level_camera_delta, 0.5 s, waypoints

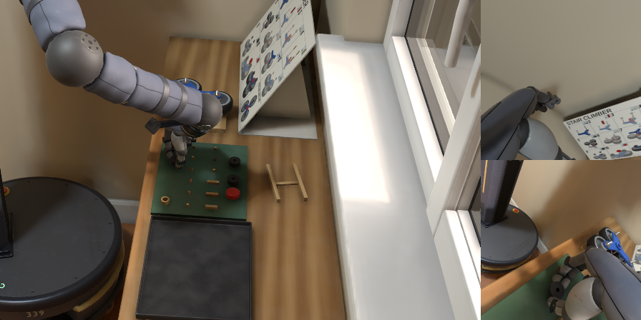R -63 1030 1273, 0 100 0, -41 0 91, 20, tips 16 27 124, 24 63 125, 7 61 125, -10 40 64, -21 39 57. L 102 503 1656, 0 100 0, -97 0 -24, 96, tips 15 12 123, 21 -106 124, 4 -106 125, -13 -107 122, -28 -104 102. Camera 1815, 5 63 78, 100 -8 0

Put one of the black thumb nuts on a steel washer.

R522459553500484500485t500511498i499494499m499495498r500500495l500500496 L500500500
